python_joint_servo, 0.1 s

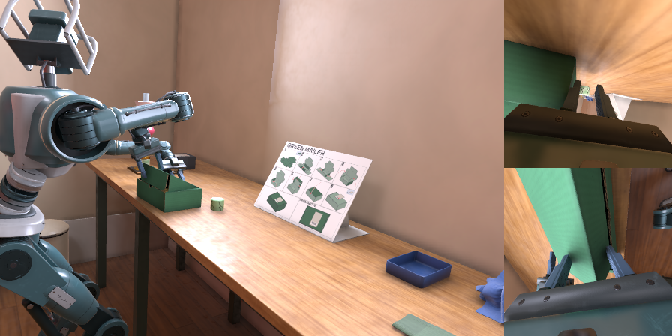R joints 104 -2 -103 98 -98 78 10, 412 91 896, 35 0 -94, -94 -1 -35, 66. L joints 55 34 -54 64 110 -73 103, 561 129 821, -1 -81 -59, 100 0 -1, 28. Torso joints 323. Base. Camera -254 -1270 1226, 64 74 -19, 76 -64 8
right.servo_j([1.809, -0.032, -1.806, 1.702, -1.718, 1.361, 0.182])
right.gripper.move(0.066)
left.servo_j([0.963, 0.589, -0.938, 1.113, 1.926, -1.282, 1.791])
left.gripper.move(0.028)
torso.move(0.323)
base.move(0.000, 0.000, 0.000)

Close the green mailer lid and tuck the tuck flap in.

right.servo_j([1.800, -0.036, -1.815, 1.695, -1.724, 1.355, 0.179])
right.gripper.move(0.064)
left.servo_j([0.963, 0.588, -0.938, 1.112, 1.926, -1.282, 1.792])
